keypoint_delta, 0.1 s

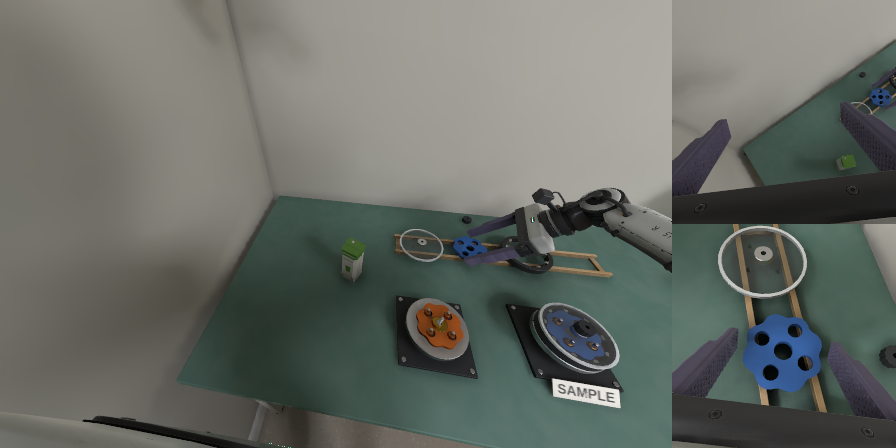R 384 486 409, -56 78 28, 45 0 89, 105. L -99 -84 457, 40 76 52, 79 0 -61, 128. Base. Camera 518, 0 70 72, 100 0 0

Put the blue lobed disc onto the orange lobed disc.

R500500500514501527487501473 L500500500 B500500500
